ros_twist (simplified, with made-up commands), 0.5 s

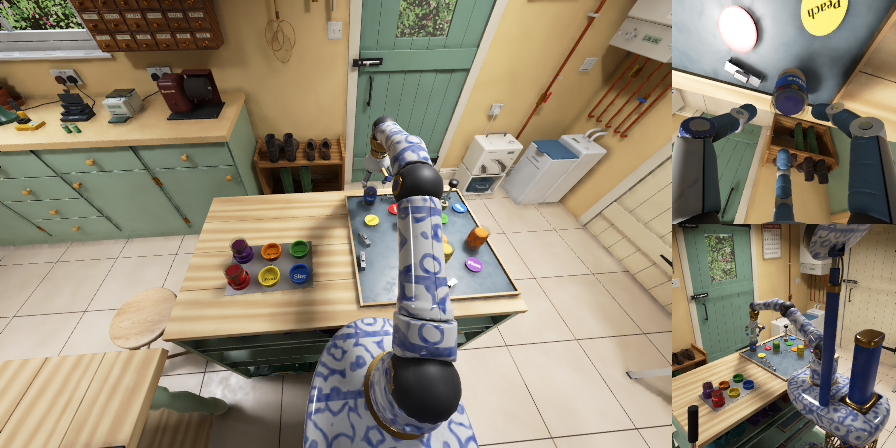R 744 -61 135, 23 -2 -97, 25 97 4, 70, tips 0 -43 147, 38 22 146, -37 21 147. Base. Head -4 50. Camera 17 141 742, 64 -5 -77, -8 -100 0

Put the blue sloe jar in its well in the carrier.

twist: {linear: {x: 0.000, y: 0.001, z: 0.000}, angular: {x: 0.00, y: 0.00, z: 0.00}}
gripper: {position: 0.070}
thumb: {thumb_x: 0.000, thumb_y: 0.000, thumb_z: 0.000}
index: {index_x: 0.000, index_y: 0.000, index_z: 0.000}
middle: {middle_x: 0.000, middle_y: 0.000, middle_z: 0.000}
cmd_vel: {linear: {x: 0.000, y: 0.004}, angular: {z: 0.001}}
head: {pan: 0.00, tilt: 0.00}
